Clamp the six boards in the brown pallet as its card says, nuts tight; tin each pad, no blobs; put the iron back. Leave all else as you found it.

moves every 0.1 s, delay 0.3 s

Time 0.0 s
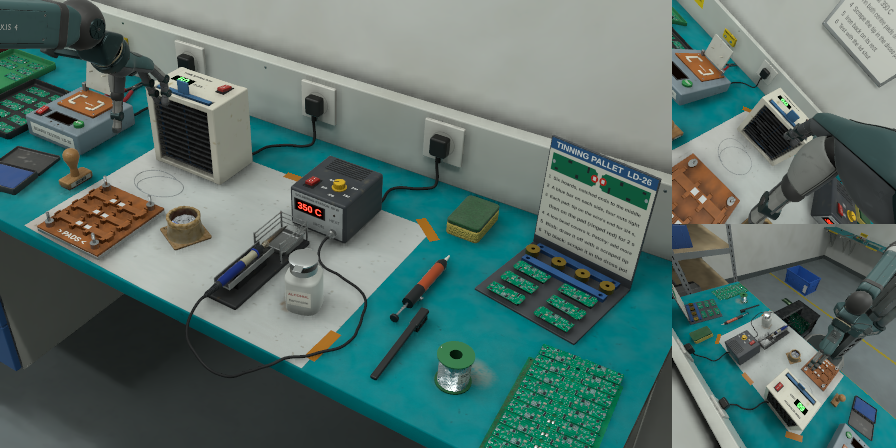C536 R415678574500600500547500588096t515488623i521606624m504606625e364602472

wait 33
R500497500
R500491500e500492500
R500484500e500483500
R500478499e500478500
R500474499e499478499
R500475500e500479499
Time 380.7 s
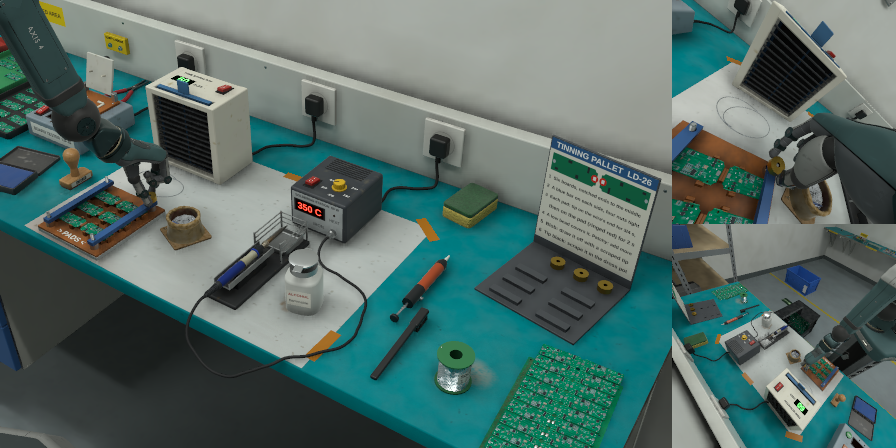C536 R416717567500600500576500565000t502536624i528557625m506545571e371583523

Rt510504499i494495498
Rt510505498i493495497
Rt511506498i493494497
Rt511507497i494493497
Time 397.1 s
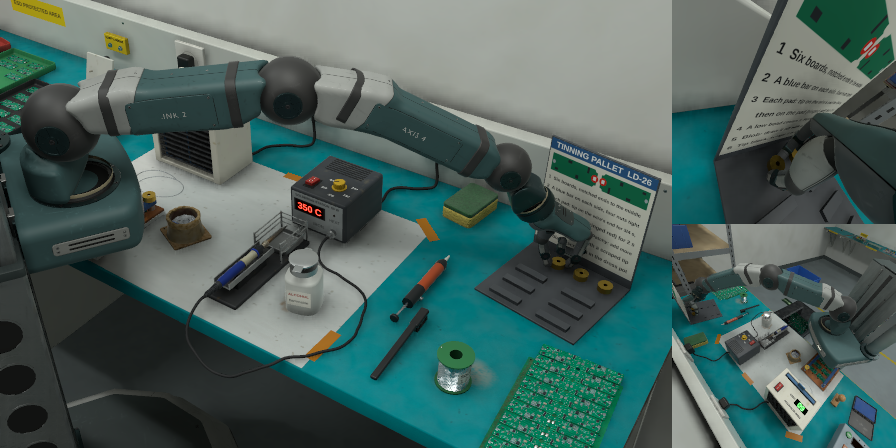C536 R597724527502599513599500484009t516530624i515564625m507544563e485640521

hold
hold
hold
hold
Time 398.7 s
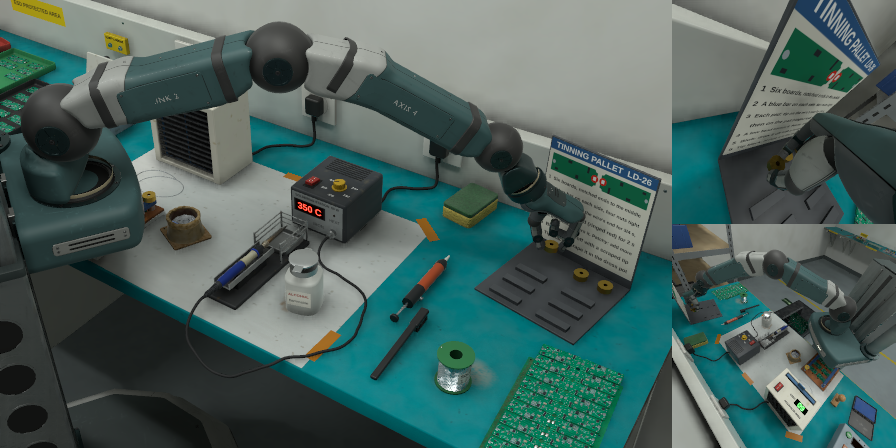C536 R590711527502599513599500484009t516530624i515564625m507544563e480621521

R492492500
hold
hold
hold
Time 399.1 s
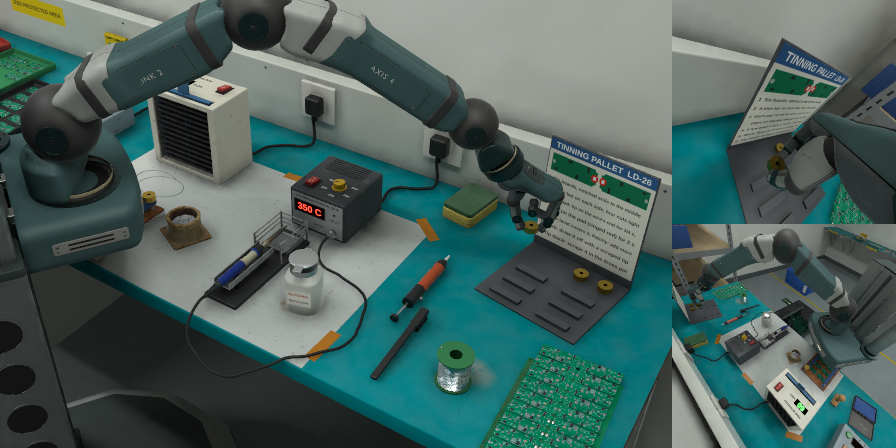C536 R582704527502599513599500484009t516530624i515564625m507544563e474610520

hold
B496500502
B487500506
B474500511
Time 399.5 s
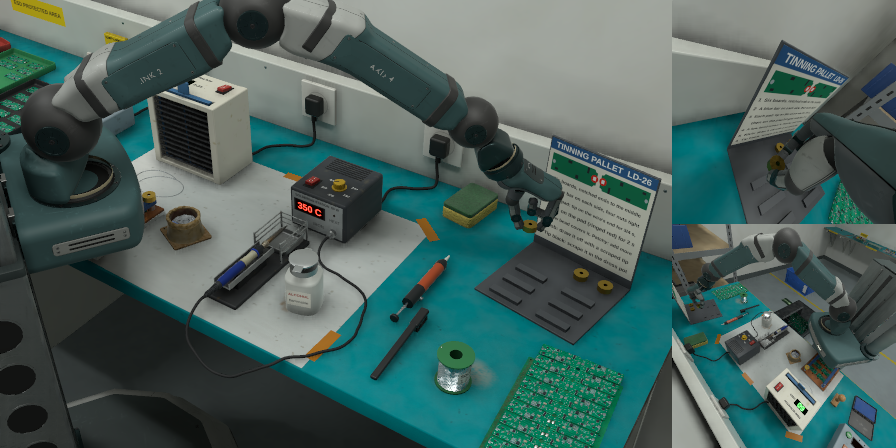C536 R582704527502599513599500484009t516530624i515564625m507544563e474610520

B462500515
B453499519
B446499523
R499500501 B440499524
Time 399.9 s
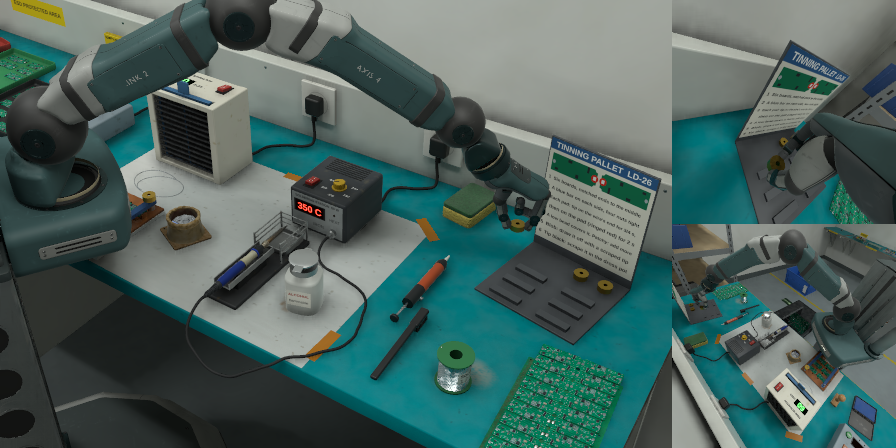C536 R572704528501599513599500487009t516530624i515564625m507544563e465610518

R499499500 B436498525
B436498527
B438498525
B442499522
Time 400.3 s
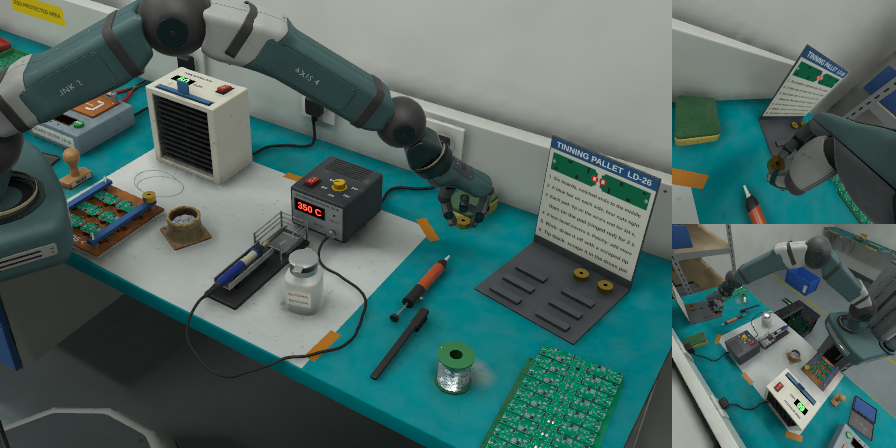C536 R547704530501599513600500494009t516530624i515564625m507544563e441610513

B448499519
B456499517
R501501500 B466499514
B478500508
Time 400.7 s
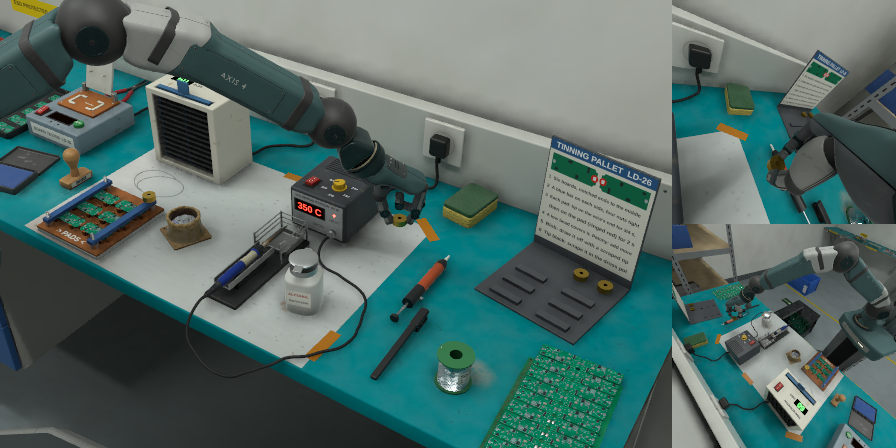C536 R523703530500599513600500501009t516530624i515564625m507544563e418610505

B490500503
hold
hold
hold
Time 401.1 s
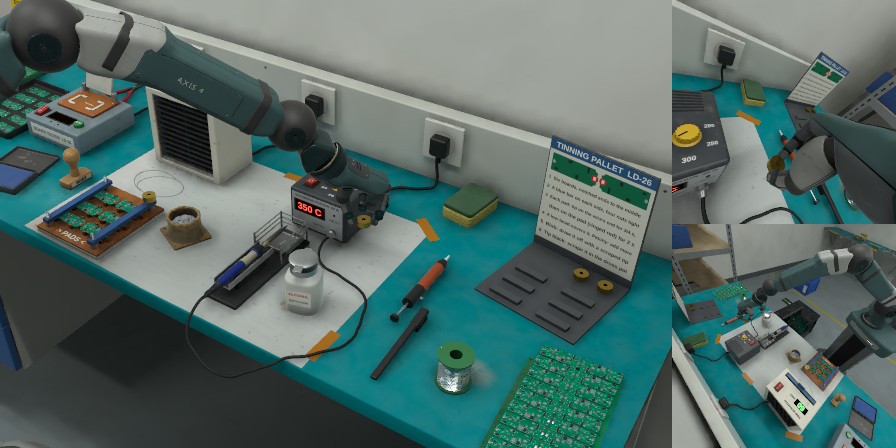C536 R513703529500599513600500504009t516530624i515564625m507544563e409610501

Rt499508498m500501500
hold
hold
hold
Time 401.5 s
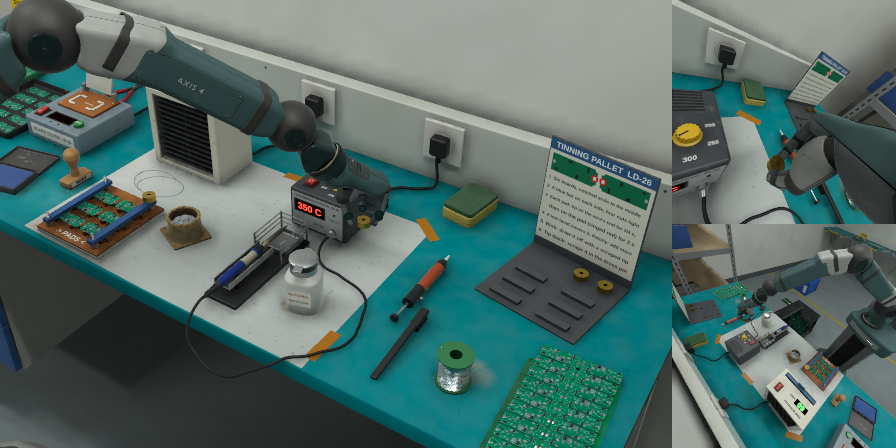C536 R513704530499599513600500504009t515530624i515564625m507544563e409610502

R492492503500499500500
R482485507500498500500
R469483513500497500500
R460487517500496500500
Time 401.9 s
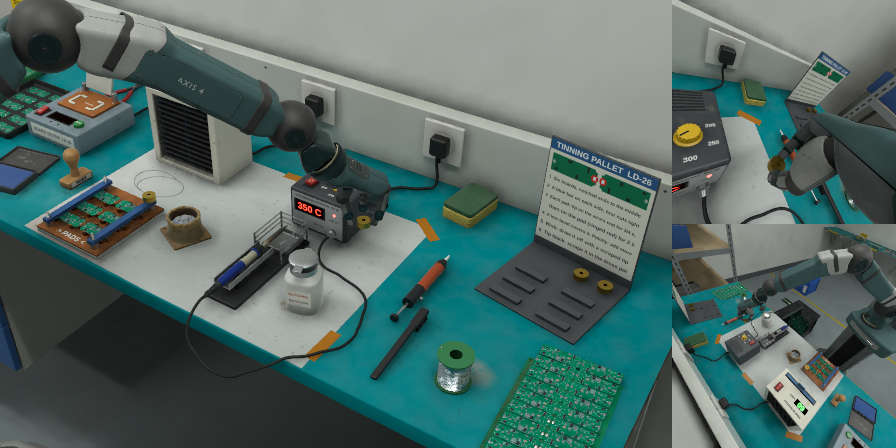C536 R512703530499599513600500505009t514530624i515564625m507545563e408608502

R455492519500495500500t502507498
R452496521500494501500
R452498521500494501500
R452498521500494501500
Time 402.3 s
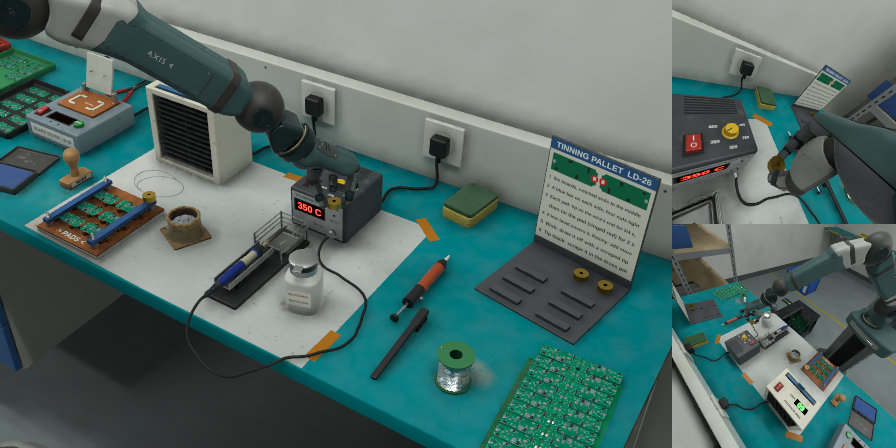C536 R496697537499599513599499511009t514530624i515564625m507545563e398596503

R451498522500493501500
R451498522500493501500
R452498522500493501500
R452498522500492500500
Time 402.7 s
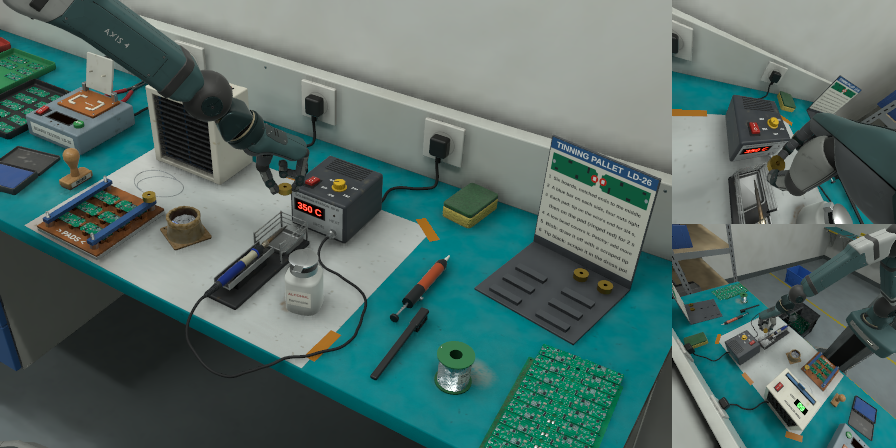C536 R475696545498599512598500520009t515530624i515564625m507545563e386586505

R452497522500492500500
R451497522500491501500
R451498523500491501500
R451498523500490501500
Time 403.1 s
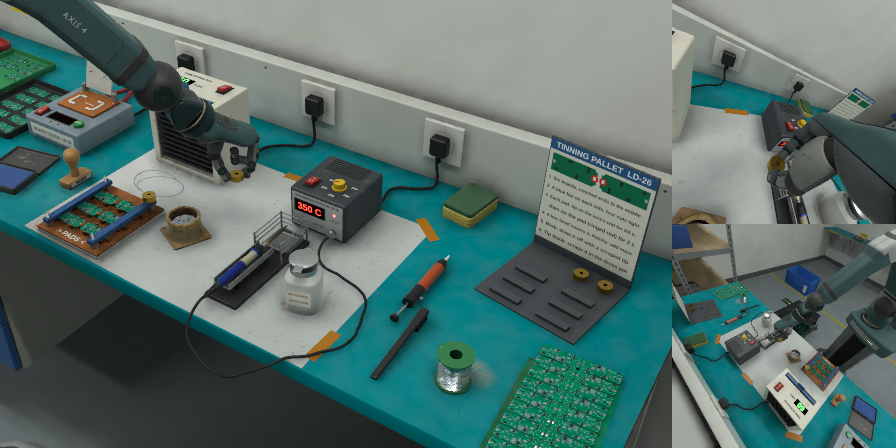C536 R454695554497599512595499531009t515530624i515564625m507545563e375579507

R451498523500490501500
R451498523500490500500
R451498523500489500500
R450498523500488501500
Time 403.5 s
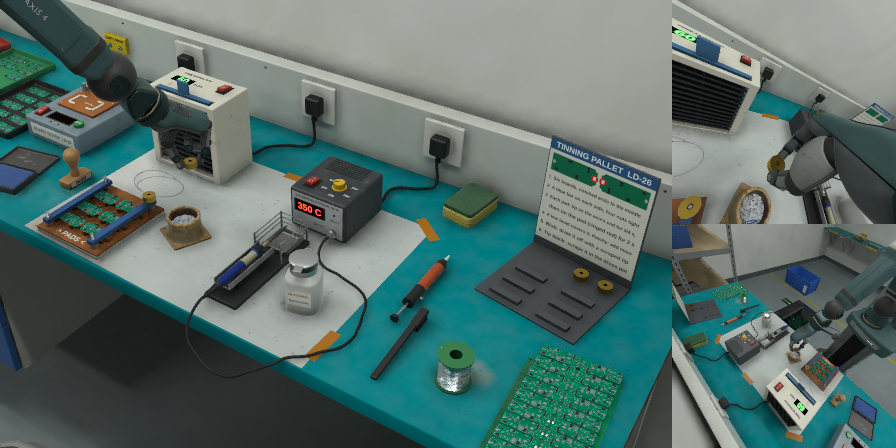C536 R432694563495599511589500545009t515530624i515564625m507545563e365575507

R450497523500488501500
R451498523500488501500
R452503522500488501500
R456508520500488500500
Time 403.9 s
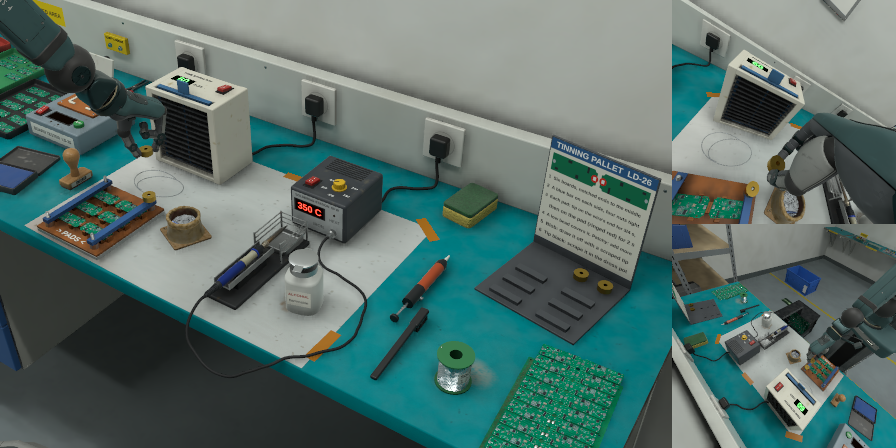C536 R411693571493599510580500560009t515530624i515564625m507545563e356572507

R467513516501491500500
R478515511500495501500
R489510506500498501500
R496503503
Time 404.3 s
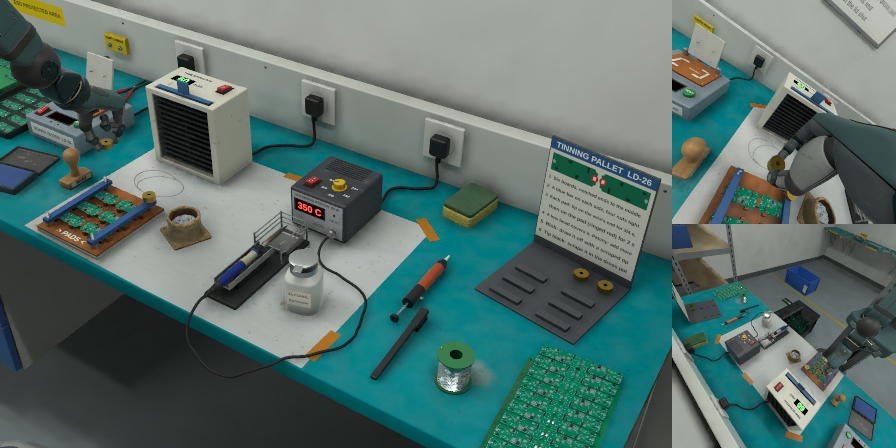C536 R394696578492599509569499572009t515530624i515564625m507545563e353572509

hold
hold
hold
R500513503500499500500
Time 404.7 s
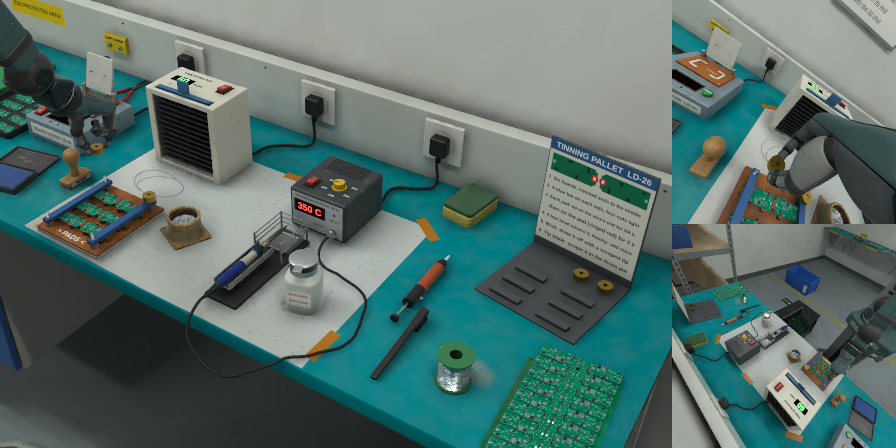C536 R391699580491599509568500573009t515530624i515564625m507545563e353573512

R501525506
R502529508
R501525507
R500515503
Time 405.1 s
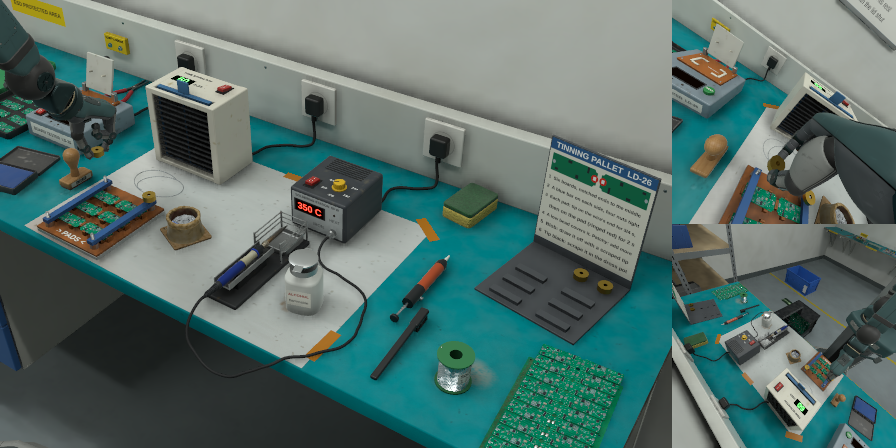C536 R391704581491599508567500574009t515530624i515564625m507545563e356576517

hold
hold
hold
hold
